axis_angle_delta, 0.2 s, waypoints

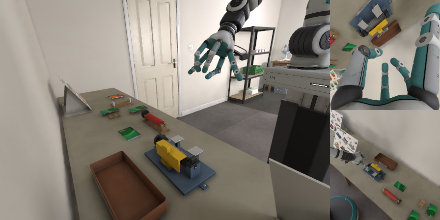R 540 14 344, 61 21 -77, 72 26 64, 29, tips 0 -23 146, 109 -35 132, 13 18 147, -13 18 146, -109 -35 132. Base. Camera 816 508 421, -23 -90 -36, -96 26 -6

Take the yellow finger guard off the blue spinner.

position: 0.5 -0.3 -0.3; rotation: 0.44 0.84 0.31 0.9; gripper: 2.9; thumb: 0.0 0.0 0.0; index: 0.4 -0.1 -0.4; middle: 0.1 0.0 0.0; ring: 0.0 0.0 0.0; little: -0.4 -0.1 -0.4
base: 2.2 -1.4 0.0
